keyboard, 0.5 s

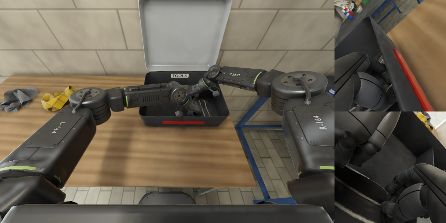R 130 515 468, 0 100 1, -100 0 1, 0, tips 13 35 103, 20 48 105, 5 47 104, -8 36 47, -19 36 42. L 132 515 359, 1 100 0, -100 1 -7, 1, tips 14 -35 103, 20 -48 104, 4 -48 104, -9 -36 47, -18 -35 43. Base. Head 0 52. Camera 550, 0 79 61, 100 0 0

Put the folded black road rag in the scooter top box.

R> a1 r1 thumb 0 -1 1 ring 0 0 1 little 0 -1 1 L> a1 x1
